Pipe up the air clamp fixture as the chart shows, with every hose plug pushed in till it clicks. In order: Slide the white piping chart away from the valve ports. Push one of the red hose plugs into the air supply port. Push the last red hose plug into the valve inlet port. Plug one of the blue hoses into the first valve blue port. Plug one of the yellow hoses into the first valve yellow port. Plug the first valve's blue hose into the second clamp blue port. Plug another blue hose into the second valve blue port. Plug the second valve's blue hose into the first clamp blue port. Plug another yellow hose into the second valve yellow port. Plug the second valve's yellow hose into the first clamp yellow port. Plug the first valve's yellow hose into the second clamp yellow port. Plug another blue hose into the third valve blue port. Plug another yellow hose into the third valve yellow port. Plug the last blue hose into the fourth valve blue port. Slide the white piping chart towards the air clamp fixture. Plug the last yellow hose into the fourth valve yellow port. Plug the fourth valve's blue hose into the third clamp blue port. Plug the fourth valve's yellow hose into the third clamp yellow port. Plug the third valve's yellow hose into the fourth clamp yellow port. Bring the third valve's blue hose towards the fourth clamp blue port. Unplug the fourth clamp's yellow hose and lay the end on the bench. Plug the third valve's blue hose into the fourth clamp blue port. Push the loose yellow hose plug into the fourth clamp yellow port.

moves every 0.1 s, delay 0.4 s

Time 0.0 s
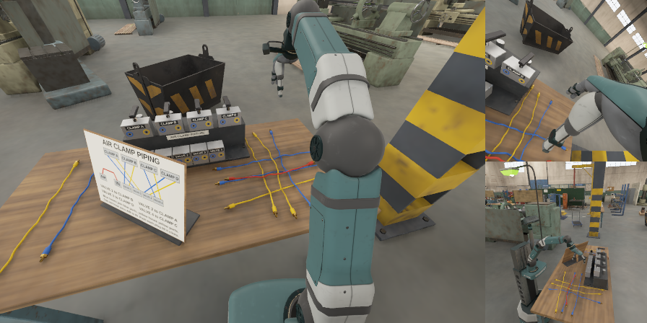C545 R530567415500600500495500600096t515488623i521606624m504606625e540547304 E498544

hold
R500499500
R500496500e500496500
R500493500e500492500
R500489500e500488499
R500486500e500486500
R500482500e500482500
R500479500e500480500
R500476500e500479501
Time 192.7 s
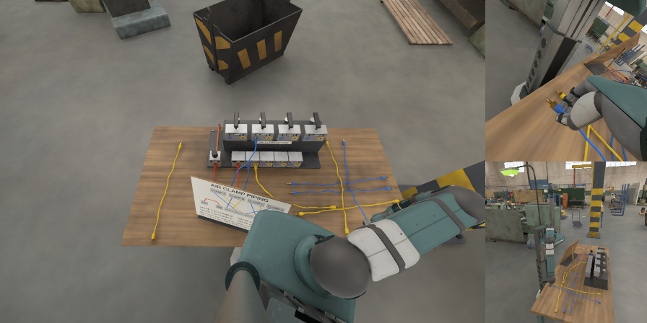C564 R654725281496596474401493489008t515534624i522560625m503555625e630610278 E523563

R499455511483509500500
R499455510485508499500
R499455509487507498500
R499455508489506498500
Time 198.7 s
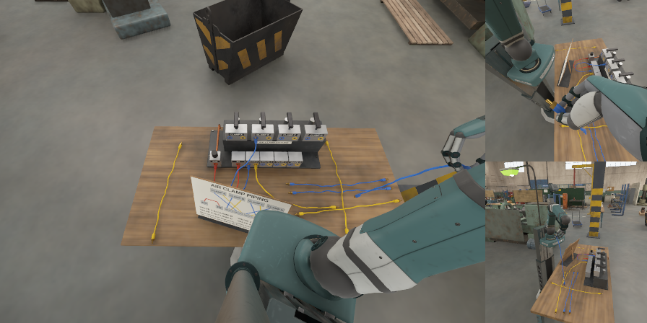C564 R632597295508571430416543534008t515535624i522560625m504556626e585539269 E523563

hold
hold
hold
hold
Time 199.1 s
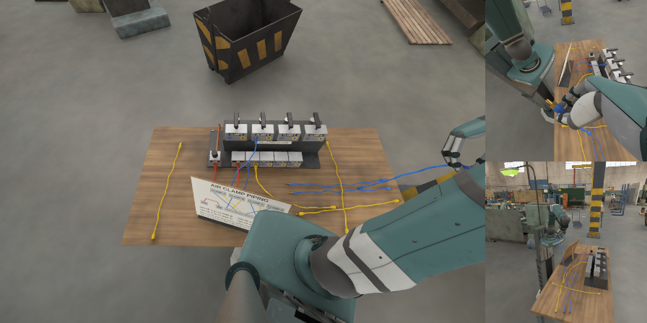C564 R632597295508571430416543534008t515535624i522560625m504556626e585539269 E523563

hold
hold
hold
hold
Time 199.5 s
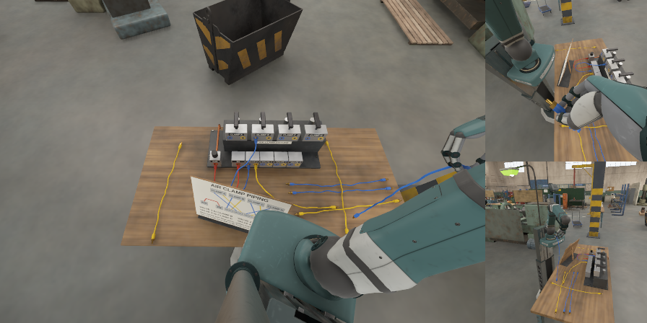C564 R632597295508571430416543534008t515535624i522560625m504556626e585539269 E523563

hold
hold
hold
hold
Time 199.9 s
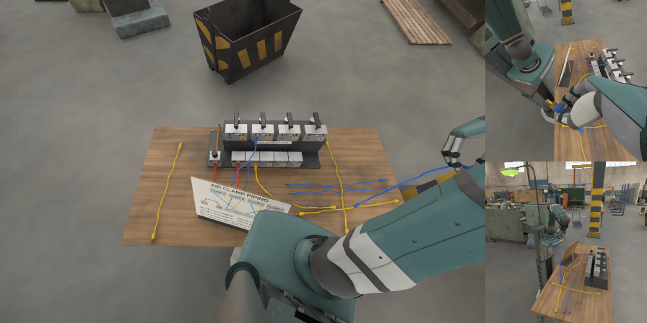C564 R632597295508571430416543534008t515535624i522560625m504556626e585539269 E523563

hold
hold
hold
hold
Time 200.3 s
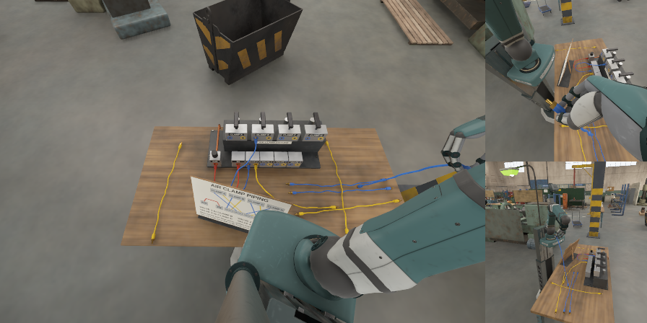C564 R632597295508571430416543534008t515535624i522560625m504556626e585539269 E523563

hold
hold
hold
hold
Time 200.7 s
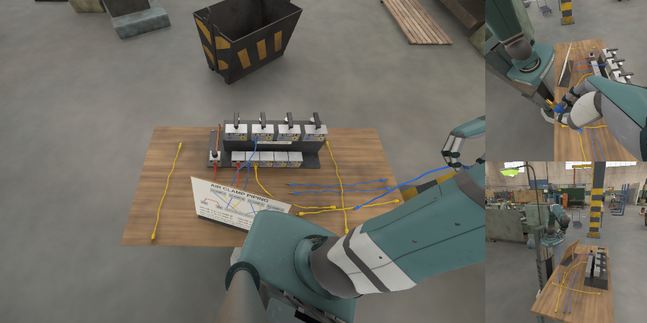C564 R632597295508571430416543534008t515535624i522560625m504556626e585539269 E523563

hold
hold
hold
hold
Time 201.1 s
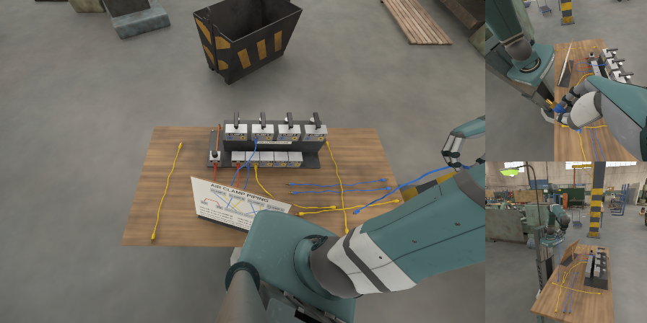C564 R632597295508571430416543534008t515535624i522560625m504556626e585539269 E523563

hold
hold
hold
hold
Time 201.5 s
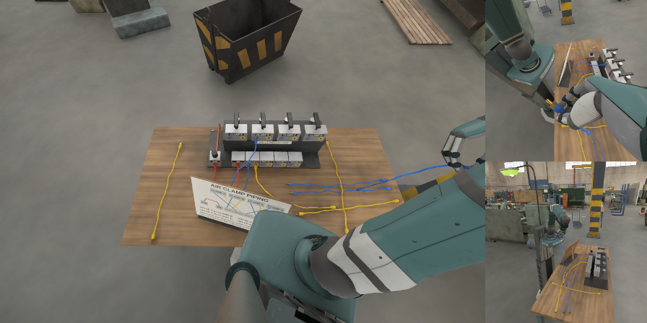C564 R632597295508571430416543534008t515535624i522560625m504556626e585539269 E523563

hold
hold
hold
hold
